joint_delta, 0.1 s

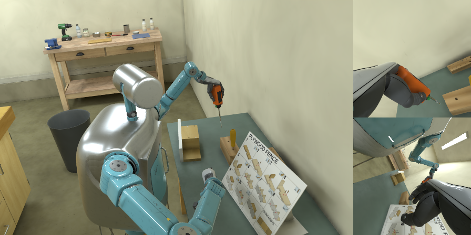R joints 78 42 -96 121 101 -18 -60, 356 32 183, 25 52 -82, -36 83 43, 40, tips 15 20 125, 21 74 125, 4 75 125. L joints -7 58 61 110 58 -95 19, 352 605 313, 17 -7 -98, -84 -53 -11, 35, tips 26 -22 124, 22 -73 126, 2 -69 124. Torso joints 332. Base. Camera 408 -983 1055, -16 87 -47, 99 14 -8

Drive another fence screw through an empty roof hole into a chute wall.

R500500500500499500501501t500500500i500500500m500499500 L473477602498506441408485t500478494i499515497m500505499
